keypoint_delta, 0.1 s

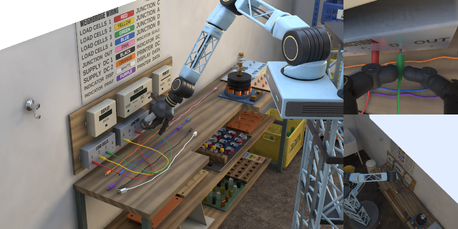R -110 1146 2117, -61 79 4, 53 36 77, 5, tips 0 -15 159, 30 94 177, 0 13 161, -30 94 176. Base. Camera 2041, 0 45 89, 100 -1 0

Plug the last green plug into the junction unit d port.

R499500501503502504498499497t500519488i500499500m500470478r500500500 B500500500
